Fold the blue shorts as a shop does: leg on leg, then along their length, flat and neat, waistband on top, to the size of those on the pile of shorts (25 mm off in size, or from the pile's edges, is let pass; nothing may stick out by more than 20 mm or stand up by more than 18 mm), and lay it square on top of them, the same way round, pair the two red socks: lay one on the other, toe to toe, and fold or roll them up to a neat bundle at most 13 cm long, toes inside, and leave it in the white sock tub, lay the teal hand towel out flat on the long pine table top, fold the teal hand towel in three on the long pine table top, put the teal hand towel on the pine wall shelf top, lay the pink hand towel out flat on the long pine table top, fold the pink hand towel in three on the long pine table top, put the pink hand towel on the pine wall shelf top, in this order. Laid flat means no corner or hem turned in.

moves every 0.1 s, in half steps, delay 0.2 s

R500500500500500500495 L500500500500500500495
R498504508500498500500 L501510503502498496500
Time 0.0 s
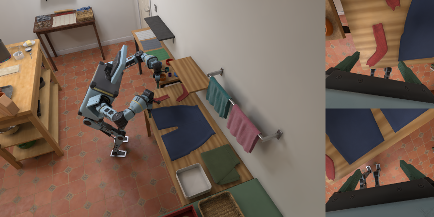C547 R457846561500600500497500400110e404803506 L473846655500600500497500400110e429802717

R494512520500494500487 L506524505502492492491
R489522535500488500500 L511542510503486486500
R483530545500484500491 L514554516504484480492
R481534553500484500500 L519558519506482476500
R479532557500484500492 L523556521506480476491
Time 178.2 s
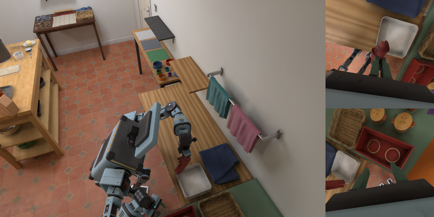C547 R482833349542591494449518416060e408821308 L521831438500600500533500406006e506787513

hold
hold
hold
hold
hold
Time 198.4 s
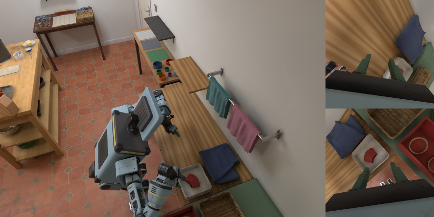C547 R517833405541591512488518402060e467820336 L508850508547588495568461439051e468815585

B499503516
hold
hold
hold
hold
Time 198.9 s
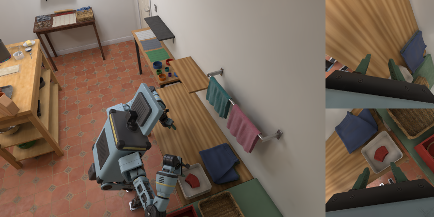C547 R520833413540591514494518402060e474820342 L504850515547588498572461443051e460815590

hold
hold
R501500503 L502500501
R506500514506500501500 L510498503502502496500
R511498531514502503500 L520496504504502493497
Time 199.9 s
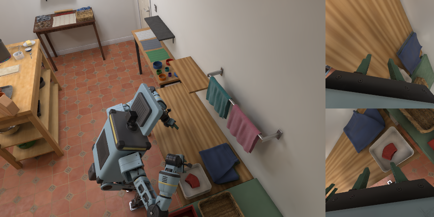C547 R524832426536587532488539409057e479821345 L514849518556583501566457438048e460815590

R519490562532508512500 L544492516511506483500e498492499
R519488562532508512500 L542492515512506486500
R518488561532508512497 L540492519512504486500
R518486559533508515500 L540492519512502486500
R517484558532508517500 L539492520514502487497
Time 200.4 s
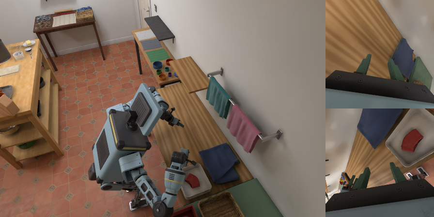C547 R529829442531579552477560423057e487822350 L524847521565575506558455431048e460814590

R518484557530508516500 L537492520514504487500
R519484555530510516500 L536492521514504487500
R519484555529510518500e520502517 L536490521516502486500e503494499
R517482554529508518497 L534490520516502486500e501488498
R519480550531508519500 L534490522515502488500
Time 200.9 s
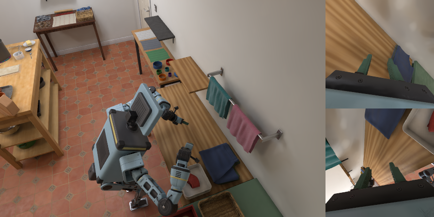C547 R534825457525566571460574446054e494823355 L535845527575565513550457424045e461814589

R519482550530510520500 L533490524517502489500
R520482549527510521500 L531490523519502490500
R521480547527508521500 L530490525519502490497
R519480546529508522500 L528488524519502490497
R520482544529510522500 L528488524519502490500
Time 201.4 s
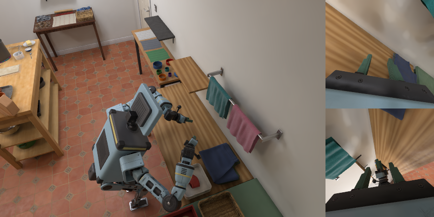C547 R540820471521549584442576470051e500826361 L544842533582554521544465417044e461813589

R522482541527510521497 L526488523520500488500
R522482541526508523500 L525490525522500489500e504492493
R524482540528508524500 L524488524521500491500e504490493
R523482537528508524500 L524488524521500491500e504492493
R524482535526508523500 L522490523523500492500
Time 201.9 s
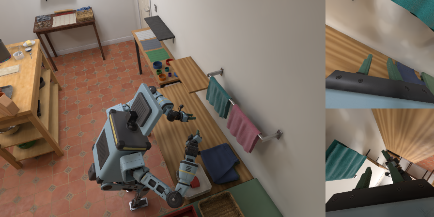C547 R546815483520530593425566495048e505830368 L552839539587540529540477411042e462811588

R524486535525508525500 L520490522522500493500
R525484534525508525497 L520486522522500493500
R526486532525508525500 L520488522524498492497
R527488530526506523500e514508525 L517488523524498492500
R526490527526506523500e511508522 L516488522523498494500
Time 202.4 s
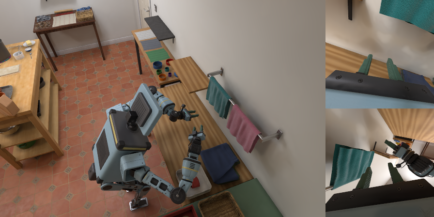C547 R553810493523509597411543517045e510834375 L558836546589525537539495408039e463810586

R527488526525508525500 L516488522523498494500
R528490524525508525500 L515488519526498493500
R528492524526506523497 L513488518526498493500e505492491
R529494522526506523500 L512488520525496495500e506490489
R530494520524506524500e509508525 L511488517525496495500e503492490
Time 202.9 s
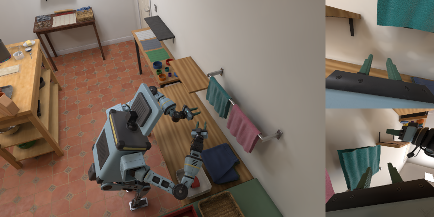C547 R561808500529491595406517530044e513836381 L563833551590510543541514410039e464809584

R528494519524506524500e509526530 L510490516525496495500e505494491
R528500519526506523500e506552539 L510490516526496498500
R530498516526506523500e502574553 L510488516526496498497
R529500513526504523500e495584561 L509490514527496496500
R530502511526506523497e491584565 L507490513527496496500
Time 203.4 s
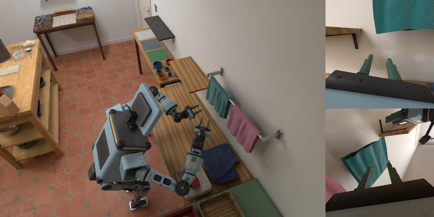C547 R567807505536477591407492535042e515846392 L565830556589497546545532416038e465807582

R528504510526506520500e485578567 L505488512527494496500
R528506510526506520500 L505490512528494499500
R527506509526504520500 L506490510528494499500
R525508509526504520500 L505492507528494499500
R524508506526504518500 L503492506529494497500
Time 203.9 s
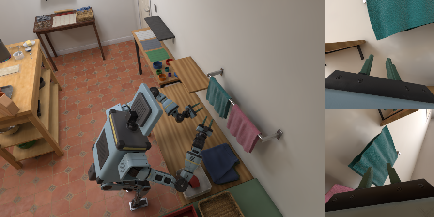C547 R575807509545464582412465533039e512865409 L567827559586482548550550429036e466806579

R522510505526504518497 L503492506529494497497
R523520508526504518500 L505494507528494499500e504518502
R526520507527504517500 L509496505527492501500e501524507
R520512504526504516496 L502494505528492499500
R513510500526504516500 L497492501530492498500e505510496
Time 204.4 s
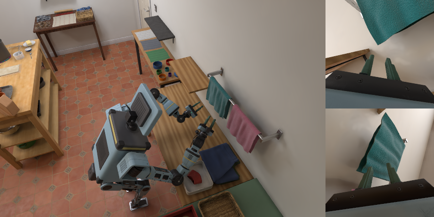C547 R581809510555454570421444524039e505876426 L569825561583468546554566448033e468809578

R513514500527504514500 L500494500530492500500e504518502
R517524502527504514500 L503498499528492499500e501526503
R517528502527504514500 L504500500530492500500
R514534503527502514500 L505502498530492500500e504516497
R506504501500500500497 L506504501500500500500e500500500
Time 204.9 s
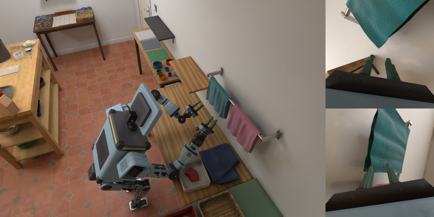C547 R585810509563444553430430509035e498880439 L568823561578453540559577475033e469814577

hold
L504500497
hold
hold
R505502498500500500500
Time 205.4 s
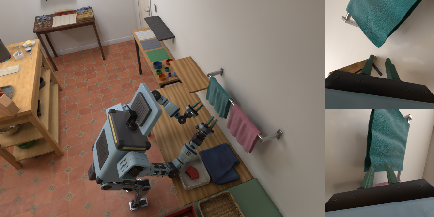C547 R585809510563443553429430509032e498879439 L568823561578453540559577475033e469814578

hold
R504498497 L504496497e494524515
R500486500e496482503 L503480499e481558535
R499466502500500500500e497464501 L502464501e474572536
R497446501501500498500e501450503 L498448504e473570522
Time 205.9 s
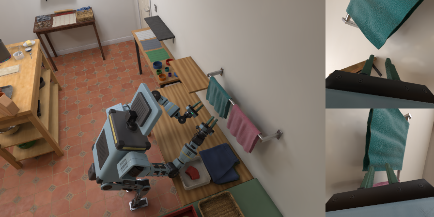C547 R585807509563443553429430509032e498878439 L569821560579453540559577474033e467819581

R498442499e499450506 L497444501e474566507
R498452499e498454504 L499454502e479550493
R500462500e501454494 L499464502e482542482
R503470499e506452480 L501472498e482544470
R503484499e507458474 L501490498502500501500e482552461
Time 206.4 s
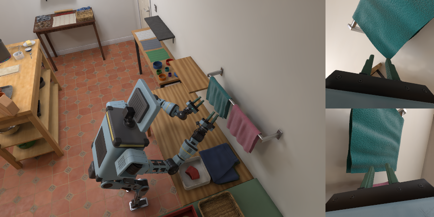C547 R585794510562442553428431509032e498864439 L569807561578453540559576475033e461834582

R502502501e529462441 L502506501e485550468
R504508502499500502500e527480453 Le495530484
hold
hold
hold
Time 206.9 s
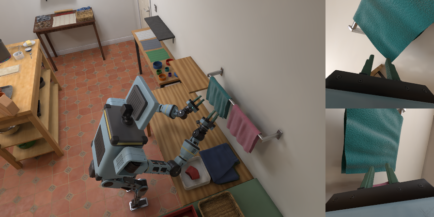C547 R586793509563443553429430509032e502857430 L569806561578453540559577475033e459843576

Re505494491
R500498500e516484474
Re524474463 L501502498499500502500
R500498500e528468460
Re527464462
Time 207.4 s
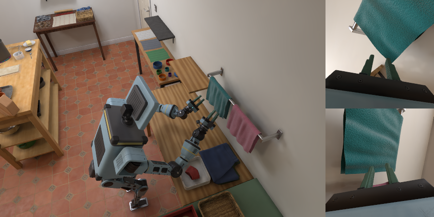C547 R586792510563443553429430509032e505854426 L569806561579453540559577475033e459843576

Re525462466
R500498500e524458467
Re522456471
Re520454474
R499500502e519452476
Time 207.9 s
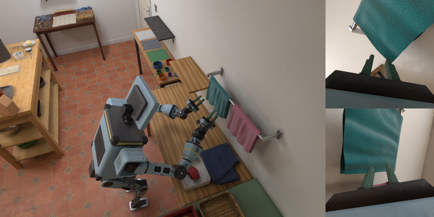C547 R585792510563443553429430509032e512843417 L569806561579453540559577475033e459843576

Re517452480
Re516452483
Re515450485
R500498500e513450489
R499498502500498500500e513446493
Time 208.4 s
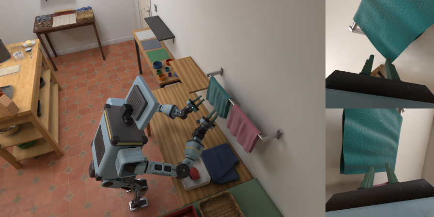C547 R585793510563443553429430509032e516830411 L569806561579453540559577475033e459843576

Re510448494
Re508452497
hold
hold
hold
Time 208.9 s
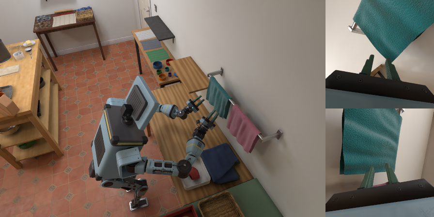C547 R585792510563443554429430509032e518818410 L569806561579453540559577475033e459843576

hold
R502508501504502502497e501502507 L500504500504498500497
R503520499510502503497e500510513 L501512498510498498500
R504532500513500505500 L503520499514496498500
R507540499517500507500 L505524498519494499500
R508542497520502506500 L505524496521494500500
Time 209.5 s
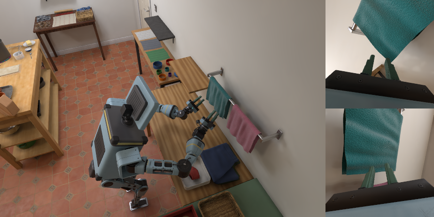C547 R586795509564442550430429506029e518820412 L569808561578451539559578480030e458843576

R507540499520502506500 L504524497521494500500
R508540497519502508500 L504524497521494500500
R507540499519502508500 L505526496521494500500
R507542499518502505500 L505524496521494500500
R507542499518502505500 L504524497521492500500
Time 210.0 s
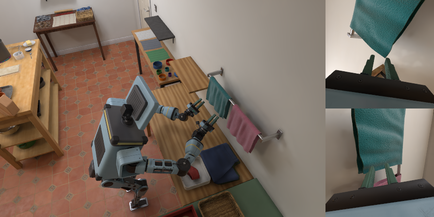C547 R588806509568438539435424494029e516830420 L570815560575443533561579498030e459844574

R508542497519502508500 L504524497521494500500
R506540497519502508500 L504524497519494499500
R505534498515502506500 L504520497516494499500
R504524500510502503500 L504514497512496499500
R503512499506500501500 L501506498506498501500
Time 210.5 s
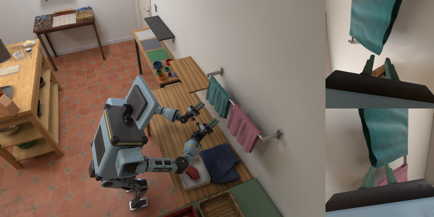C547 R590818509572436526439423481029e513837428 L571822559572436526561577518030e460845572

L500502500502500501500
R500500500
hold
R500500500500500500503
R504496500 L506496501
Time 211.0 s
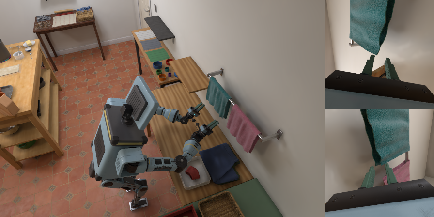C547 R590819509572435525439424479029e513838429 L572823559572436525561576521030e460845571

R511494501 L512492502500500500503
R517490502499500502500 L517488502
R519486503 L519484503500500500503
R519484503e505480512 L520480504
R517484502500500500503 L519482503
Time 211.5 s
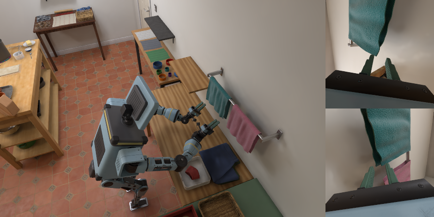C547 R593818509573436525440423479032e513837431 L574821559572435525561576521034e463843569

R517482502 L516482504
R514482503 L514480503
R511478506 L512478502
R510478503 L512476504
R508476502 L509474505
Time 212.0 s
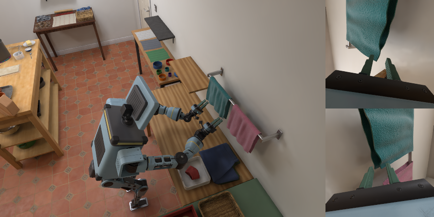C547 R597813510573436525439423479035e514832434 L579815560572435525561576521034e466839566

R506474501 L505476503499498502500
R504474502 L502476501
R502474501 L500474500500500500500
R500478500 L500476500
R500484500 L502484501
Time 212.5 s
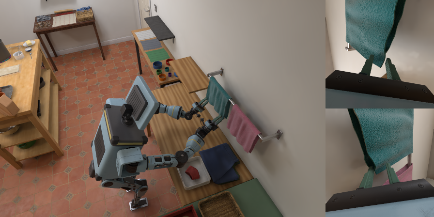C547 R599806510573436525439423479035e515829434 L581809561572436525561577521034e466836567

R500492500 L500492500
L500498500
hold
hold
hold
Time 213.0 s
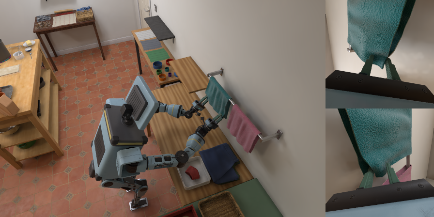C547 R599803510573436525440423479035e515828433 L581806561572436525561577521034e467835568

hold
hold
hold
hold
hold
